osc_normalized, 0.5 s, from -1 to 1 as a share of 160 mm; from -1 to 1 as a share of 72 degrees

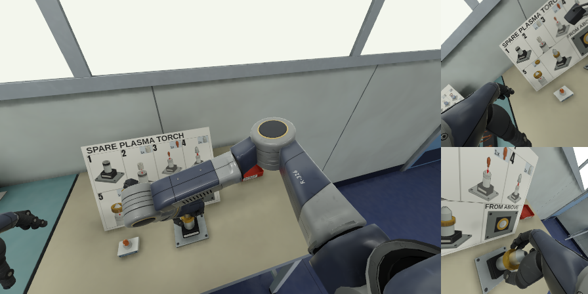R 430 -4 104, 0 1 -100, 62 -79 -1, 46, tips 15 16 124, 24 77 125, 6 77 125, -10 40 66, -21 39 60. L 378 335 212, 0 0 -100, -100 0 0, 96, tips 15 12 123, 21 -106 124, 4 -106 125, -13 -107 122, -28 -104 102. Base. Camera 116 -21 618, 75 -21 -63, -27 -96 0

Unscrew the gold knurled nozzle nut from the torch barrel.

[-0.002, 0.002, 0.006, 0.001, 0.001, -0.105, 0.08, -0.002, 0.016, 0.000, 0.000, -0.006, 0.000, 0.000, 0.000, 0.000, 0.000, 0.000, 0.000, 0.000, 0.000, 0.000, 0.000, -0.002, 0.001, 0.000, 0.000, 0.000, -1.00, 0.000, 0.000, 0.000, 0.000, 0.000, 0.000, 0.000, 0.000, 0.000, 0.000, 0.000, 0.000, 0.000, 0.000, 0.000, 0.000, 0.000, 0.000]
